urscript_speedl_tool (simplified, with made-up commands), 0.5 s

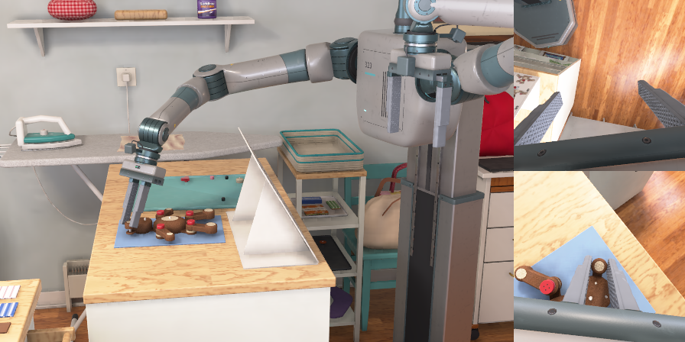R -355 690 1821, -25 91 -34, -80 0 60, 26. L 320 338 1390, 0 100 0, 48 0 -87, 128. Base. Camera 736, 0 29 96, 100 1 0

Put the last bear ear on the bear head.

right: speedl(in_tool([-0.006, 0.000, 0.009, 0.00, 0.00, 0.00]), a=5)
right: rq_move(205)
left: speedl(in_tool([0.000, 0.000, 0.000, 0.00, 0.00, 0.00]), a=5)
left: rq_move(0)
set_base([0.000, 0.000, 0.000])
